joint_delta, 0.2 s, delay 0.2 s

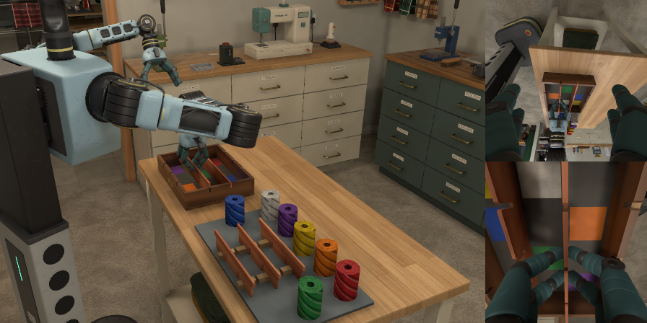R joints 70 38 -88 114 -110 79 99, 401 -69 72, 5 12 -99, -92 38 0, 0, tips 19 -7 130, 19 8 129, -19 7 130, -19 -7 130. L joints 89 49 -79 71 -65 95 8, 533 236 250, -14 -46 -88, 95 -31 0, 112, tips 19 66 131, 19 -66 131, -19 -66 131, -19 66 131. Torso joints 731. Base. Camera -504 -1116 748, 66 61 -44, 67 -74 0

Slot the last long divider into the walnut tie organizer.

R483497488488479482497500t500516491i500476485m500475485r500525484 B500500500
